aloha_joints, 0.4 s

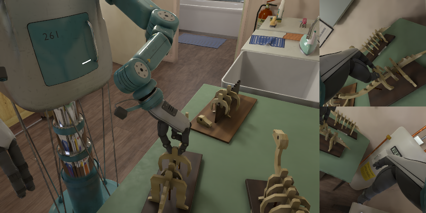R joints 10 42 0 133 36 -95 27, 401 -315 1098, 0 0 -100, 100 0 0, 96, tips 15 -12 123, 21 106 124, 4 106 125. L joints 69 3 -88 73 28 -88 98, 539 13 1006, 4 2 -100, -91 -42 -5, 3, tips 15 -35 124, 16 -60 125, 7 -45 63. Torso joints 457. Base. Camera 825 -382 1446, -55 64 -53, 76 65 0
[1.203, 0.061, -1.541, 1.271, 0.492, -1.537, 1.712, 0.03, 0.015, -0.035, 0.124, 0.016, -0.060, 0.125, 0.007, -0.045, 0.063, 0.171, 0.738, -0.001, 2.321, 0.628, -1.651, 0.478, 1.00, 0.015, -0.012, 0.123, 0.021, 0.106, 0.124, 0.004, 0.106, 0.125, 0.457, 0.000, 0.000, 0.000]

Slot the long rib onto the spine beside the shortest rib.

[1.167, 0.048, -1.556, 1.227, 0.463, -1.496, 1.720, 0.00, 0.016, -0.047, 0.120, 0.018, -0.047, 0.121, 0.006, -0.044, 0.063, 0.171, 0.738, -0.001, 2.321, 0.628, -1.650, 0.478, 1.00, 0.015, -0.012, 0.123, 0.021, 0.106, 0.124, 0.004, 0.106, 0.125, 0.457, 0.000, 0.000, 0.000]
